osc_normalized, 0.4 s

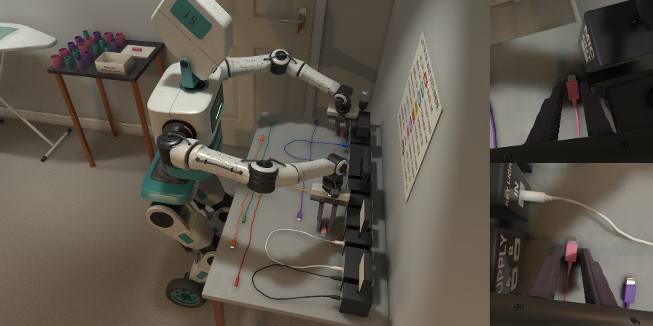R 563 -228 15, -4 -29 -96, -99 12 0, 29. L 643 355 16, 12 28 -95, 98 -20 7, 28. Base. Camera 434 -1149 1159, -12 73 -68, 99 15 -2

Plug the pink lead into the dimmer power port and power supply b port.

[-0.002, 0.001, 0.000, 0.000, 0.000, 0.000, 1.00, 0.004, 0.001, -0.001, 0.000, 0.000, 0.000, 1.00, 0.000, 0.000, 0.000]
